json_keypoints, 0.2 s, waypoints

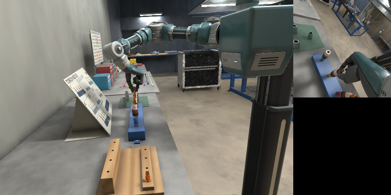R 471 -210 964, 0 0 -100, -86 -52 0, 1, tips 14 35 125, 16 57 126, 7 45 64, -10 42 58, -21 41 53. Base. Camera 471 667 1180, -6 -96 -29, -100 8 -5
{"arm": {"points": [471.0, -209.7, 1084.3, 480.0, -204.5, 964.2, 461.8, -215.5, 964.3], "thumb": [13.9, 34.7, 124.8], "index": [15.8, 57.1, 125.8], "middle": [6.6, 44.8, 64.5], "ring": [-9.7, 41.9, 57.8], "little": [-21.3, 41.5, 52.5]}, "base": [0.0, 0.0, 0.000]}

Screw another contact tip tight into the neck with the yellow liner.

{"arm": {"points": [473.0, -210.5, 1083.5, 482.1, -213.3, 963.5, 463.7, -205.5, 963.6], "thumb": [18.0, 43.8, 121.8], "index": [16.9, 48.0, 122.8], "middle": [6.6, 44.7, 64.3], "ring": [-9.9, 41.4, 57.8], "little": [-20.4, 40.6, 53.3]}, "base": [0.6, 0.3, -0.001]}
